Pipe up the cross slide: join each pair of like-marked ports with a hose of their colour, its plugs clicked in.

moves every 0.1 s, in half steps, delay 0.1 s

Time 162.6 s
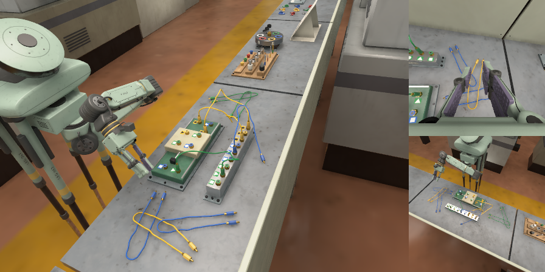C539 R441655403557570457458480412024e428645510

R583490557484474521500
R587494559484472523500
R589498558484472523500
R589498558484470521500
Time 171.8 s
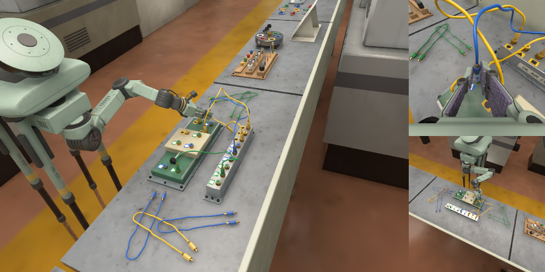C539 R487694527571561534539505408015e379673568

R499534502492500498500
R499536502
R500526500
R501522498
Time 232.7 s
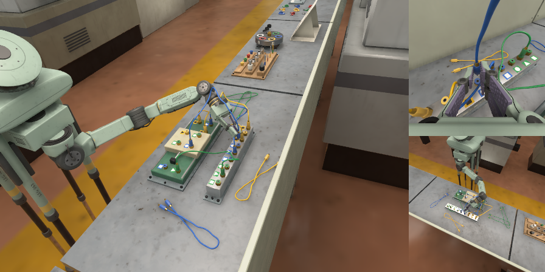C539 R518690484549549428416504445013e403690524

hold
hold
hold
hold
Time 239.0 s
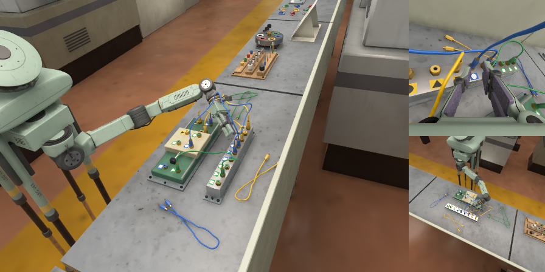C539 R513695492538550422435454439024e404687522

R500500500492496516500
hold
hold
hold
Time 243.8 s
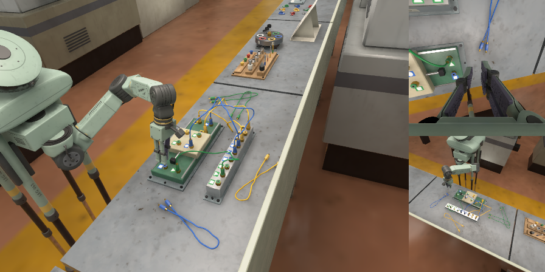C539 R447679430481598489450481416018e405642506

R484590435519510519500
R486588441519510519500
R487584451518508518500
R492578460514508516500
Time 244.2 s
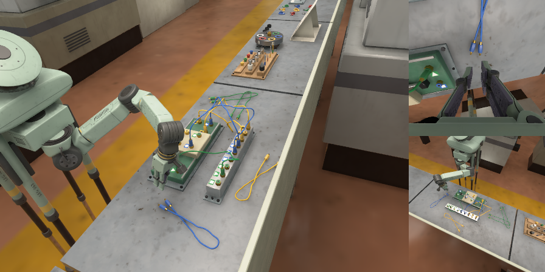C539 R444698417467594505446485417018e417648490

R495564475508506511500
R497548485504502505500
R497526494
R498508499500500500500
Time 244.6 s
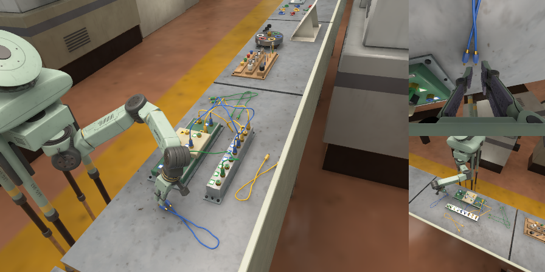C539 R443708414462592511445486418018e421653485

hold
hold
R500522496
R499542493
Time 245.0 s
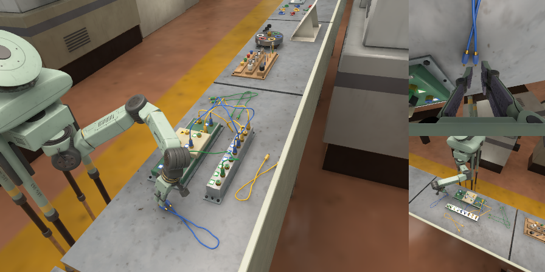C539 R443710413462592510445486418018e421654485

R499540493
R499524497
R500516500
R500514500
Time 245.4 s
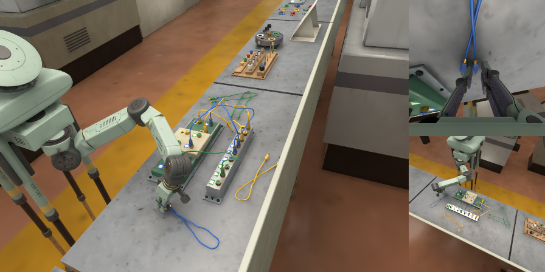C539 R442716412462592511445486418018e422657485

R500512500
R500510500
hold
hold
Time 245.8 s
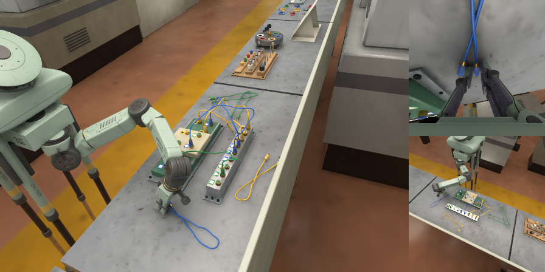C539 R442718412462592510445486418018e423658485

hold
R500500500500500500482
hold
hold
hold
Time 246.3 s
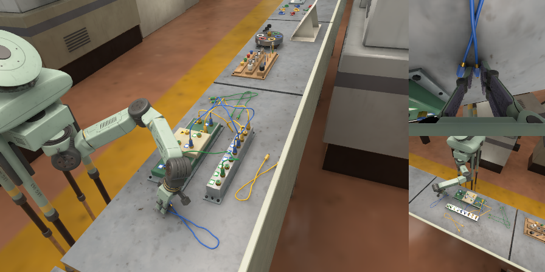C539 R442718412462592510445486418015e423658485

R500500500
hold
hold
hold
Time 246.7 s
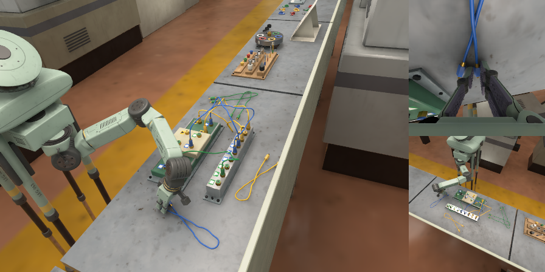C539 R442718412462592510445486418014e423658485

hold
hold
R502476501
R503448504500498496500
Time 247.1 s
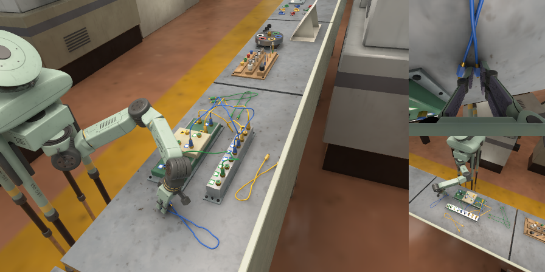C539 R442718412462592510445486418014e423658485

R507422508502494483500
R513408514504490471500
R520400517503490463500e463436519
R527400521503488463500e466452523
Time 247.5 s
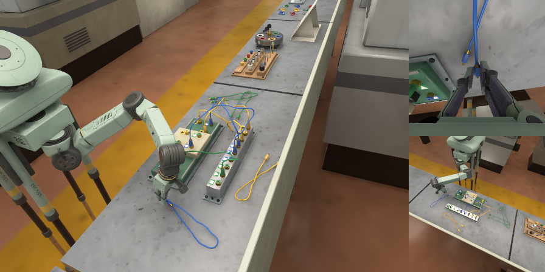C539 R445701415476596510448496415014e416645488

R534406526503488463500e475470523
R542410533501486462500e476476524
R550422537500486462500e475478526
R558430544499488463500e482494527
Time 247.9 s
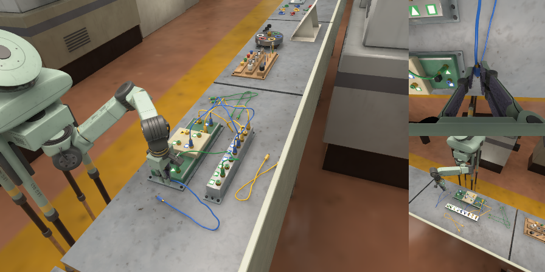C539 R451683419498599510455508411013e412640492

R562434546499488463500e482494527
R560434545499488463500e474482525
R557430541497488462500e479488523
R557428541495488461500e487504525
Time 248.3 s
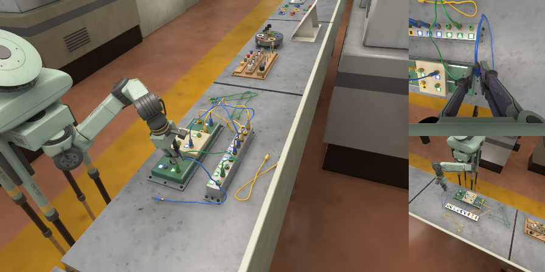C539 R464668429524597510467518407013e407637497

R562440546495488461500e486506527
R570454552495488461500e483506532
R578474554493488461500e496534538
R585492558491490461500e503550542
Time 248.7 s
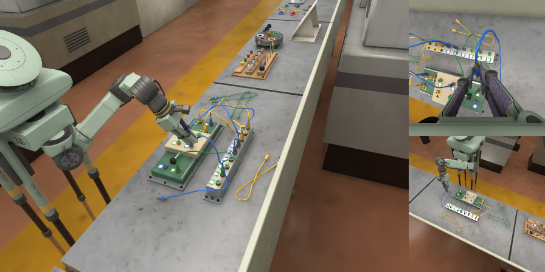C539 R479654440552585510483521404013e404640505

R586508560491490461500
R582520559491492461500
R574546552491492461500
R565572545489492460500
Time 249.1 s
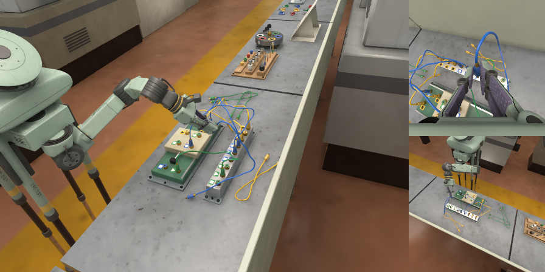C539 R495655451570571509495518402013e403648512

R543592529488494462500
R525604517489494465500e479576550
R512600506490496468500e482572538
R505590503490498472500
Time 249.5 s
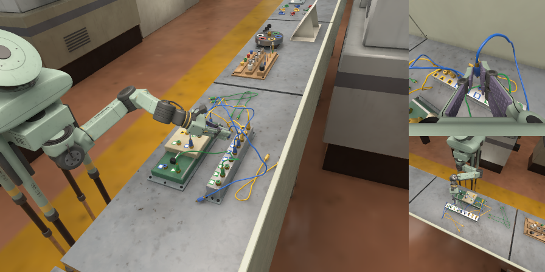C539 R505673459586550509504510401013e400664523

R500570500493498483500
R500552500496500491500
R501528498
hold
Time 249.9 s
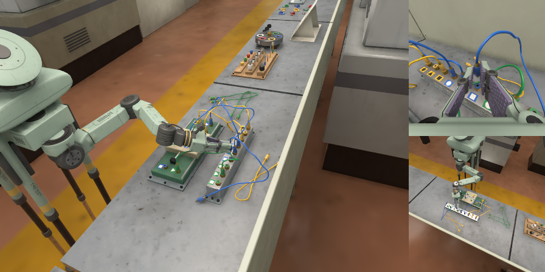C539 R506690459593537507506504400013e398678528

hold
hold
hold
hold
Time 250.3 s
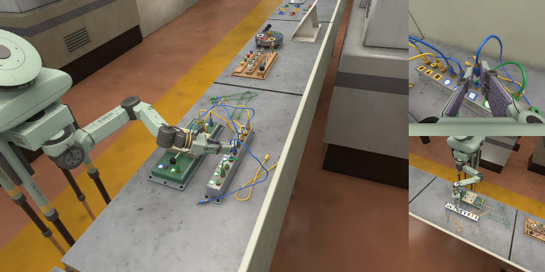C539 R506690459593537507506504400013e398678528

hold
hold
hold
hold
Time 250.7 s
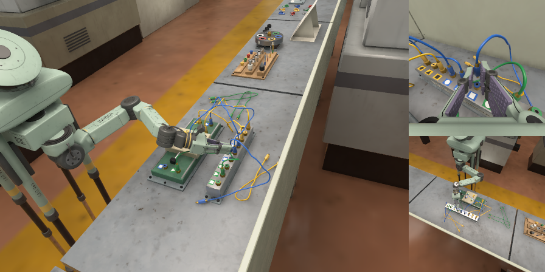C539 R506690459593537507506504400013e398678528

R497504501
R490522502
R484538501
R488534501
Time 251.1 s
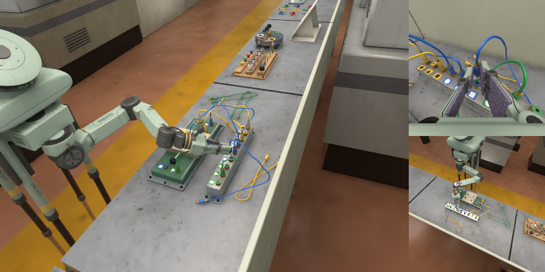C539 R505693459593537507506504400013e397681529

R498520499
R508508502e504496500
R512502504
R517498507
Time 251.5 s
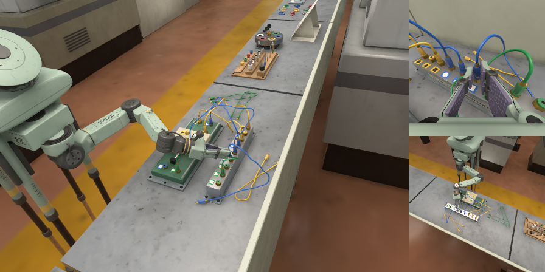C539 R504697459593537507506504400013e397682529

R520502506
R513500505
R504500502
R492498498
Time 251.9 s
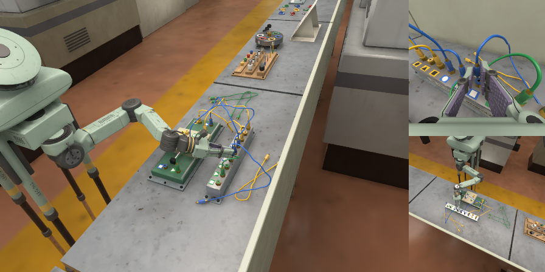C539 R508697460593537507506504400013e398682528

R487500495
R490502497500498500500
R496504498
R498510499
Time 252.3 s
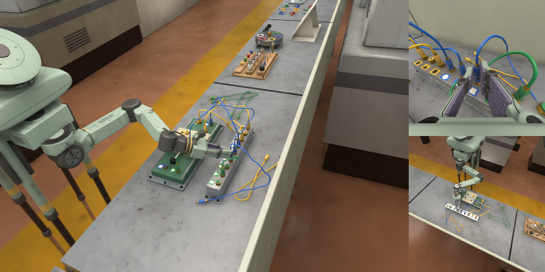C539 R506697460593537508507504400013e398682528

R500516500
R502518501499500502500
R502524501500500504500
R504524502499500506500
